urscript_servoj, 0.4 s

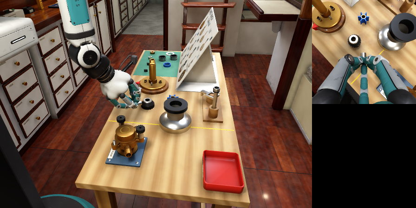R joints -28 45 134 -22 -32 145, 436 260 79, 35 42 -84, 1 -90 -44, 11, tips 0 -11 146, 9 -2 145, 10 12 146, -8 11 145, -16 -7 146. Torso joints 864. Base. Camera 685 -391 529, -20 80 -56, 97 23 -2
servoj([-0.4903, 0.7837, 2.3349, -0.3927, -0.5587, 2.5284])
rq_move(237)
set_thumb([0.000, -0.011, 0.146])
set_index([0.009, -0.002, 0.145])
set_middle([0.010, 0.012, 0.146])
set_ring([-0.008, 0.011, 0.145])
set_little([-0.016, -0.007, 0.146])
set_torso([0.864])
set_base([0.000, 0.000, 0.0000])

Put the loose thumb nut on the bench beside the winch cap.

servoj([-0.5380, 0.7697, 2.3459, -0.2309, -0.5429, 2.2571])
rq_move(254)
set_thumb([0.000, -0.010, 0.144])
set_index([0.006, -0.002, 0.143])
set_middle([0.007, 0.010, 0.144])
set_ring([-0.007, 0.009, 0.144])
set_little([-0.014, -0.004, 0.144])
